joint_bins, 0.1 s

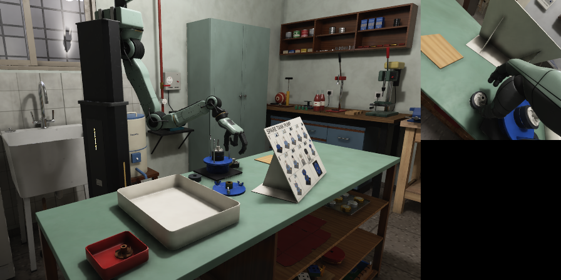R joints 73 15 100 -13 -81 20, 223 -570 93, 0 1 -100, -9 -100 -1, 69, tips 20 12 149, 30 100 150, 8 100 150, -13 48 79. Torso joints 682. Base. Camera -1015 -1227 457, 82 53 -22, 55 -84 0

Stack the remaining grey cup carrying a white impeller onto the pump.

127 128 127 128 129 129 153 128 128 128 128 128 128 128 128 128 128 128 128 128 128 128 128
